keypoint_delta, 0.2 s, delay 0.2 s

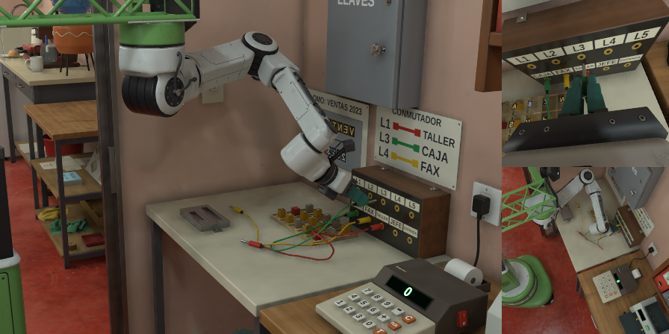R 277 535 1594, 71 61 36, 45 0 -89, 13. Base. Camera 664, 0 27 96, 100 0 0

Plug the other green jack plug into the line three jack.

R507508505504499491493499513 B500500500
